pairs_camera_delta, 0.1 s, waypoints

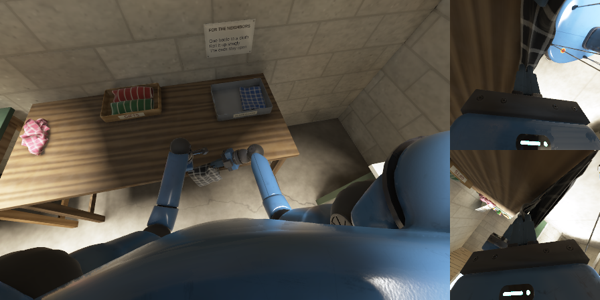R -56 72 878, -85 27 46, 44 84 31, 3. L -169 92 868, 0 46 89, 19 87 -45, 2. Base. Camera 884, 0 -48 -88

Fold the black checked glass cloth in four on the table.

R: position x=-4 y=-16 z=+34 rotation rx=-15.1 ry=+7.7 rz=+7.7 grip=-2 | L: position x=-7 y=-16 z=+32 rotation rx=-6.7 ry=+1.2 rz=-0.4 grip=-2 | base forward=+0 left=+0 turn_left=+0.0
